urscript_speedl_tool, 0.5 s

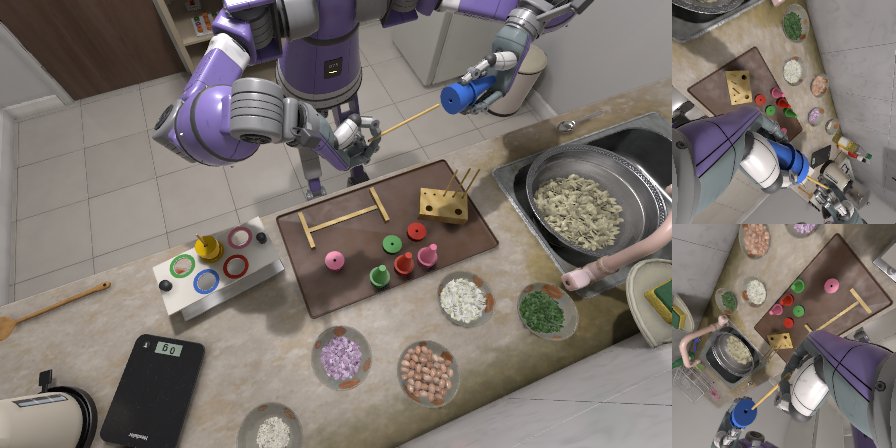R 68 458 392, 87 8 48, 1 98 -19, 0, tips 18 37 106, 19 52 108, 6 44 63, -11 43 56. L 223 456 478, -87 6 -50, -22 -94 27, 32, tips 15 -23 124, 24 -69 125, 7 -70 125, -10 -43 55. Base. Camera 855, -2 90 44, 100 2 0

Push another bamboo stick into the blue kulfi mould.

speedl(in_tool([0.001, -0.001, 0.000, 0.03, 0.06, 0.01]), a=5) # right
rq_move(255) # right
set_thumb([0.000, 0.000, 0.000]) # right
set_index([0.000, 0.000, 0.000]) # right
set_middle([0.000, 0.000, 0.000]) # right
set_ring([0.000, 0.000, 0.000]) # right
speedl(in_tool([0.002, 0.003, 0.009, 0.06, -0.05, 0.00]), a=5) # left
rq_move(211) # left
set_thumb([0.000, 0.000, 0.000]) # left
set_index([0.000, 0.000, 0.000]) # left
set_middle([0.000, 0.000, 0.000]) # left
set_ring([0.000, 0.000, 0.000]) # left
set_base([0.000, 0.000, 0.000])
